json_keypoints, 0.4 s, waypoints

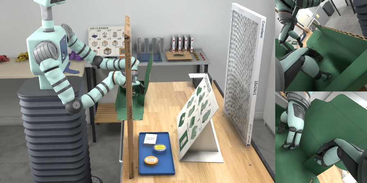R 502 -63 1019, 31 15 -94, 85 39 34, 9, tips 15 30 103, 19 52 105, 3 50 103. L 461 49 965, 7 -1 -100, 3 100 -1, 49, tips 12 -8 104, 17 -70 105, 3 -70 105. Base. Camera 481 -1935 1821, 1 92 -39, 100 -1 -2
{"right": {"points": [464.3, -80.6, 1132.1, 489.4, -68.8, 1014.4, 514.1, -57.5, 1024.4], "thumb": [14.7, 29.6, 103.4], "index": [18.8, 52.4, 105.0], "middle": [3.2, 49.8, 102.7]}, "left": {"points": [453.0, 50.3, 1084.7, 462.3, 83.9, 964.7, 460.1, 14.5, 965.2], "thumb": [11.9, -8.0, 104.5], "index": [17.4, -69.7, 105.2], "middle": [3.1, -70.5, 104.9]}, "base": [0.0, 0.0, 0.000]}

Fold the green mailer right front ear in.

{"right": {"points": [441.5, -90.5, 1170.4, 442.0, -89.9, 1043.1, 514.8, -56.6, 1072.0], "thumb": [12.6, 0.0, 104.1], "index": [17.7, 77.2, 105.2], "middle": [3.2, 77.4, 105.5]}, "left": {"points": [454.4, 49.6, 1073.2, 463.4, 84.7, 953.5, 461.3, 14.8, 953.3], "thumb": [14.0, -10.6, 104.7], "index": [17.5, -75.1, 105.5], "middle": [3.2, -70.5, 104.7]}, "base": [-0.3, 0.0, 0.000]}
